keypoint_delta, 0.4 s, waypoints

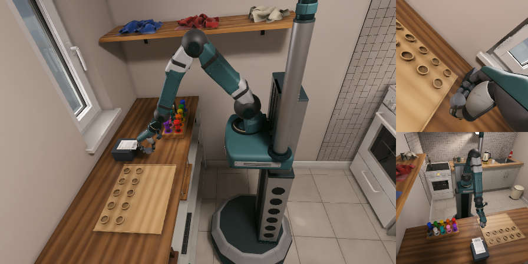R -336 753 825, 0 100 0, -100 0 8, 29, tips 15 23 124, 21 67 126, 4 68 125. Base. Camera 870, -6 62 78, 100 10 0

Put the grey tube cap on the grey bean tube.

R526475644484500492518500509t500508499i500496499m499497499 B500500500
